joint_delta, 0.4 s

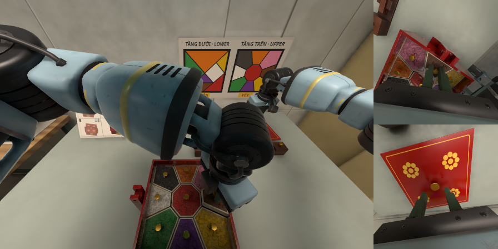R joints 127 31 -102 51 -82 76 12, 706 -326 69, 16 2 -99, -12 99 0, 44. L joints 142 1 -97 109 -73 77 38, 339 -74 117, 0 -1 -100, -92 -39 0, 13. Torso joints 342. Base. Head 0 41. Camera 219 0 450, 75 0 -66, 0 -100 0

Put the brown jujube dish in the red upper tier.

L492499491503489492504488 B500500500
